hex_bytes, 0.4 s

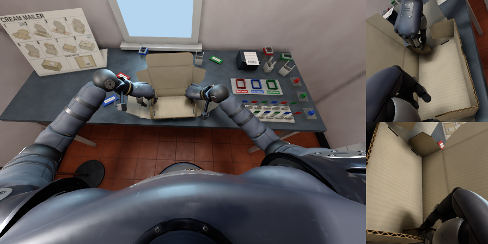R 50 580 417, 4 92 39, -92 -11 37, 0, tips 15 42 123, 16 53 125, 6 45 62, -10 43 56, -22 42 51. L -162 523 348, -2 100 7, -92 0 -39, 17, tips 15 -24 125, 15 -69 126, 6 -43 75, -10 -40 66, -22 -39 60. Base. Camera 1385, 0 90 43, 100 0 0

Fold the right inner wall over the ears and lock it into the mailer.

800800800800800800FFF80080080080080080080080080080080080080080080081F84F9A48067F5861D36800800800800800800800800800800800800800800800800800800
